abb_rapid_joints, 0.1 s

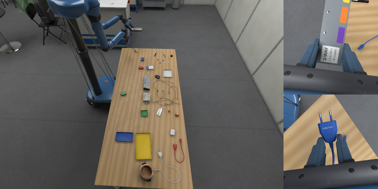R joints -23 0 105 12 -91 85, 441 -13 986, 15 29 -94, 85 45 28, 26. L joints -1 9 101 21 -73 134, 609 128 1059, 57 -35 -75, -68 -71 -18, 49. Torso joints 845. Base. Camera -205 -1678 2206, 28 53 -80, 88 -47 -1
T_ROB_R: MoveAbsJ [-22.9,0.4,105.4,11.9,-90.6,85.0], vmax, fine, tool0;
T_ROB_R: g_MoveTo 26.4;
T_ROB_L: MoveAbsJ [-1.3,8.5,100.6,20.8,-72.7,133.6], vmax, fine, tool0;
T_ROB_L: g_MoveTo 49.5;
Set_torso [845.0];
Set_base [0.0,0.0,0.0];

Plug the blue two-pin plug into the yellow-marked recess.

T_ROB_R: MoveAbsJ [-21.3,-1.2,111.5,11.9,-91.2,89.6], vmax, fine, tool0;
T_ROB_R: g_MoveTo 0.0;
T_ROB_L: MoveAbsJ [-1.3,8.5,100.7,20.8,-72.6,133.7], vmax, fine, tool0;
T_ROB_L: g_MoveTo 39.6;
